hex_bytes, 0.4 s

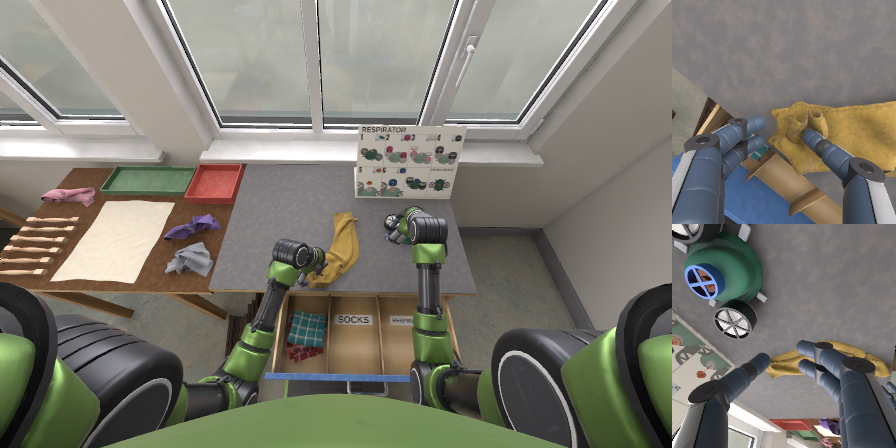R 195 709 427, -27 93 25, -37 14 -92, 29, tips 0 -24 145, 12 22 147, -12 23 147. L -88 811 300, -11 99 -8, 81 14 57, 40, tips 0 29 146, 12 -28 147, -12 -28 147. Base. Head 0 57. Camera 1601, 0 84 54, 100 0 0

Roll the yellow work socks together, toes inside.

800800800800800800C3B8008008008008008008008008007F87D182E800800800AED800800800800800800800800800800800800800800
